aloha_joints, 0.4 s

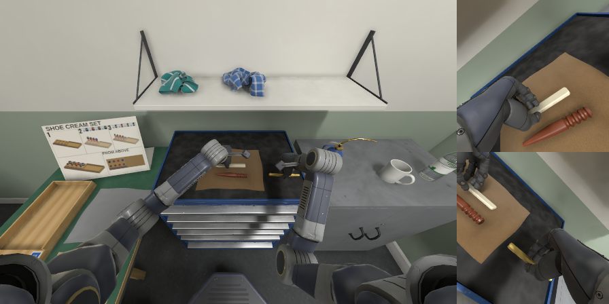R joints -9 23 21 108 4 -95 -18, 500 -231 1023, 0 0 -100, 99 11 0, 9, tips 15 33 125, 21 57 125, 4 56 125, -13 53 122, -28 54 109. L joints 12 46 -58 84 14 -76 46, 575 2 998, 5 -9 -99, -100 8 -5, 11, tips 15 -31 124, 21 -56 126, 4 -59 126, -12 -53 121, -28 -53 110. Torso joints 687. Base. Head 0 46. Camera 116 0 1549, 70 0 -72, 0 -100 0
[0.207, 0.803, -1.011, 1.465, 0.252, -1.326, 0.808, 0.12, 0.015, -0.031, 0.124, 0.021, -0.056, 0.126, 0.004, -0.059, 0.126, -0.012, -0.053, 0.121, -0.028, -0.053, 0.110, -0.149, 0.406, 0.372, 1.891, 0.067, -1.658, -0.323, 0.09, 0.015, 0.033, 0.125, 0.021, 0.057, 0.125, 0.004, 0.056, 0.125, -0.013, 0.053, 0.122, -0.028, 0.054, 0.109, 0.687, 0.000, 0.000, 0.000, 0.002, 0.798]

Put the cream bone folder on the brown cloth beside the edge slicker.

[0.213, 0.781, -1.020, 1.466, 0.236, -1.310, 0.811, 0.00, 0.016, -0.043, 0.121, 0.021, -0.047, 0.123, 0.004, -0.052, 0.123, -0.012, -0.054, 0.121, -0.028, -0.053, 0.110, -0.149, 0.407, 0.372, 1.892, 0.067, -1.659, -0.323, 0.00, 0.014, 0.050, 0.120, 0.020, 0.049, 0.122, 0.004, 0.048, 0.121, -0.012, 0.051, 0.120, -0.028, 0.054, 0.109, 0.687, 0.000, 0.000, 0.000, 0.003, 0.797]
